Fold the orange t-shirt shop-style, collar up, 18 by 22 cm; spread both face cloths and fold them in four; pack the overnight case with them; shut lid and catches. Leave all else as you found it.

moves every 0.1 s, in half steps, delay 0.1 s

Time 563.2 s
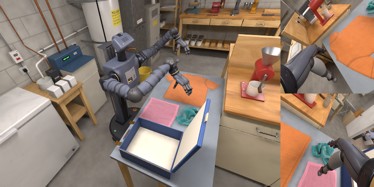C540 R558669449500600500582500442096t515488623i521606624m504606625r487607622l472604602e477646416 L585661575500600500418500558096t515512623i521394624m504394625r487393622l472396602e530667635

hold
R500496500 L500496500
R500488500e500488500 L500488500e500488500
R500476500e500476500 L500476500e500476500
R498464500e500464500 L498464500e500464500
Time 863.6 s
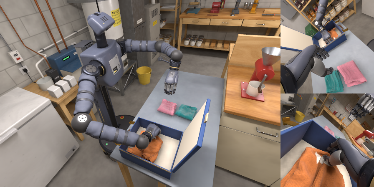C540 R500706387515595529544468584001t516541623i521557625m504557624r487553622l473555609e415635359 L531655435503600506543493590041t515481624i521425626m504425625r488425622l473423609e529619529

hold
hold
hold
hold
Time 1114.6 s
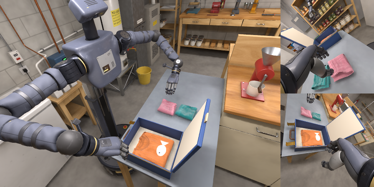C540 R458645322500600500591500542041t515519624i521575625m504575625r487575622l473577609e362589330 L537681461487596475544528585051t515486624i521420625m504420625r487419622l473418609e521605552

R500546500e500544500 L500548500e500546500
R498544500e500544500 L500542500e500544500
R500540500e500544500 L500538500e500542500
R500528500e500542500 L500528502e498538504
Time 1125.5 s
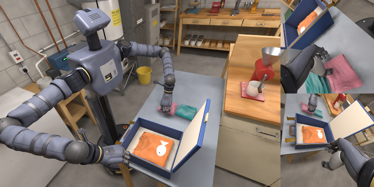C540 R458658322500600500591500542041t515519624i521575625m504575625r487575622l473577609e362604331 L527699438514595527544470585046t515484625i521422626m504423626r487422622l472420610e535630522

L503530506
L502524504
L500518502
L500516500
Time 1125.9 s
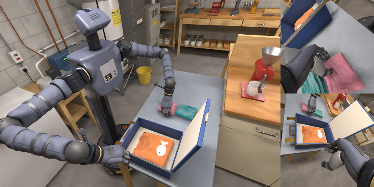C540 R458658322500600500591500542041t515519624i521575625m504575625r487575622l473577609e362604331 L528705439514595527544470585046t515484625i521422626m504423626r487422622l472420610e534633522

L500514500
L500514500
L500516500
L500516500
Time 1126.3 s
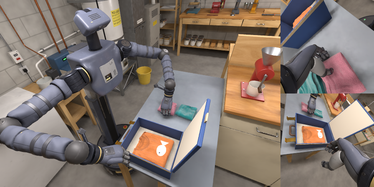C540 R458658322500600500591500542041t515519624i521575625m504575625r487575622l473577609e362604330 L528708439514595527544470585046t515484625i521422626m504423626r487422622l472420610e533634521

L498514500t500498500i500501500m500501500r500503500l500502500
L500508500502500500500t500499500r500501500l500501500
L502506504504500500500i500501500r500503500l500502500
L503506506506500497500t500495499i500503499m500502499r500506500l500506500
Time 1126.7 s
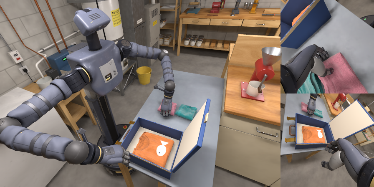C540 R458658322500600500591500542041t515519624i521575625m504575625r487575622l473577609e362604330 L527710438514595527544470585044t515483625i521424625m504423626r487424622l472422610e533635521

L503506508506500497500t500492499i500504500
L503506508506500497500t501490499i500504500m500503500
L503504506506500497500t500494499m500502500r500502500l500502500
L503504506506500497500t501493499i500504500m500503500r500502500l500503500
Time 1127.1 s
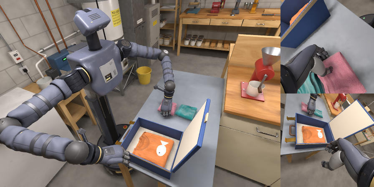C540 R458658322500600500591500542041t515519624i521575625m504575625r487575622l473577609e362604331 L528710439515594530543467584035t515477624i521428625m504426625r487430622l472427610e533635520

L503504506506500497500t500494499i500504500m500503500r500503500
L503504506506500497500m500503500l501503500
L502502504506500497500t500495499i500503499m500503500r500503500l501503500
L502502504506500497500t500495499i500503499m500503500r500503500l500503500
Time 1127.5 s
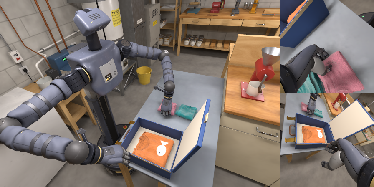C540 R458658322500600500591500542041t515519624i521575625m504575625r487575622l473577609e362604331 L528711440517593533543463583025t515471623i521433625m504430624r487432622l472430610e534635519

L502502504506500495500r500503500
L502502504507500495500i500502500m500502500l500502500
L500502504508500497500t500497499r500502500
L502502502508500497500i500502500l500502500
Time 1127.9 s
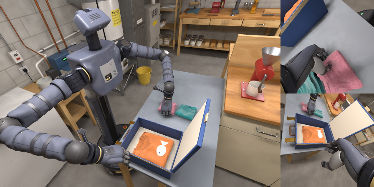C540 R458658322500600500591500542041t515519624i521575625m504575625r487575622l473577609e362604331 L529711441519591537542458581019t515468623i521435624m504433624r487435622l472433610e534635517

L502502502507500495500t500496500i500502500
L502502504507500495500m500501501r500501500
L500502504509500495500i500503500
L500504504511500495500t501496499m500502500r500502500l500502500
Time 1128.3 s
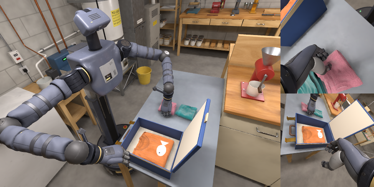C540 R458658322500600500591500542041t515519624i521575625m504575625r487575622l473577609e362604330 L529711441522588541541453578017t515467623i521436624m504434624r487437622l472435610e535635515

L502504504511500495500t501495499i500504500m500502500r500503500l500503500
Li500504499
Lt501495499m500501500
Lt501495499i500504499m500501500r500502500l500501500
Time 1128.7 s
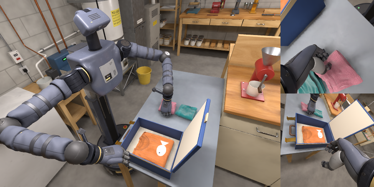C540 R458658322500600500591500542041t515519624i521575625m504575625r487575622l473577609e362604331 L529710442525585547539447575014t515466623i521437625m504437624r487439622l472438610e535635512

Lm500501500
hold
L500502502t500495498m500501500l500501500
Li499503499r500501500
hold
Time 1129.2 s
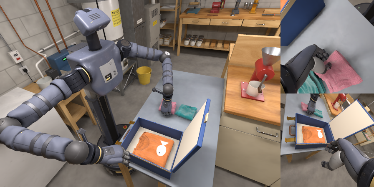C540 R458658322500600500591500542041t515519624i521575625m504575625r487575622l473577609e362604330 L529711442525585547539447575011t515465623i521439624m504438624r487441622l472439610e535635512

Lt501495499
hold
hold
Lm500501500l500501500
hold
hold
Li500503500r500501500
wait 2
L500494502t501494499i500504499m500501500
L500486504r500501500l500501500
L500482502502500500500m500502500
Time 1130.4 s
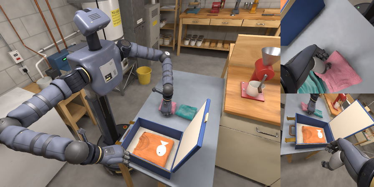C540 R458658322500600500591500542041t515519624i521575625m504575625r487575622l473577609e362604330 L529710442525584548539446575010t515464623i521440625m504439624r487442622l472440610e535635512

L500482502t501494498i500504499r500502500
L500482500t501494498m500503500l501501500e506486499
L500480502i500505499
L500478502t501493498
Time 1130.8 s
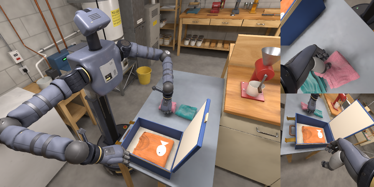C540 R458658322500600500591500542041t515519624i521575625m504575625r487575622l473577609e362604331 L529706443525584548539446574009t515464623i521440625m504439625r487444622l472441610e536633512

L498478502502500500500l500501500
L500474502m500502499r500501500
L500472500
L498470502
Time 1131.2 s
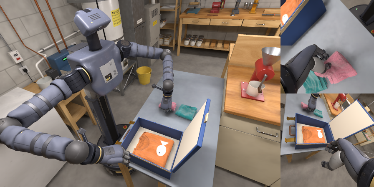C540 R458658322500600500591500542041t515519624i521575625m504575625r487575622l473577609e362604331 L529701443525584549539445574008t515464623i521441625m504440625r487444622l473443610e537630513

L498470504
L500468504
L498468502
L498468502
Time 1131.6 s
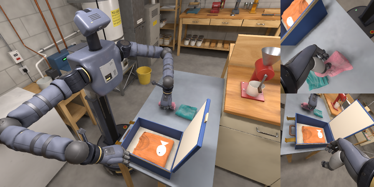C540 R458658322500600500591500542041t515519624i521575625m504575625r487575622l473577609e362604331 L529695443525584549539445574008t515464624i521441625m504440625r487445622l473443610e537628514

L498466502
L498466500
L496468498
L493468495
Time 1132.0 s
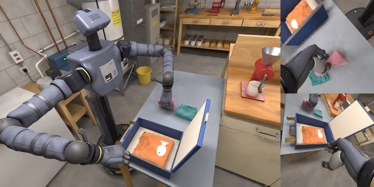C540 R458658322500600500591500542041t515519624i521575625m504575625r487575622l473577609e362604331 L529688444525584549539445574008t515464624i521441625m504440625r487445622l473443610e538625515

L491468493
L491468489
L488466487
L488466485
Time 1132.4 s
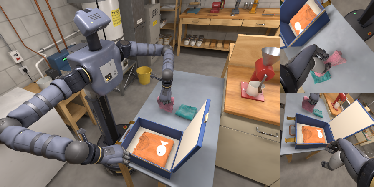C540 R458658322500600500591500542041t515519624i521575625m504575625r487575622l473577609e362604331 L527681442525584549539445574008t515464624i521441625m504440625r487445622l473443610e539622513

L486466485e506482483
L486466485e506480483
L488468487
L488468487
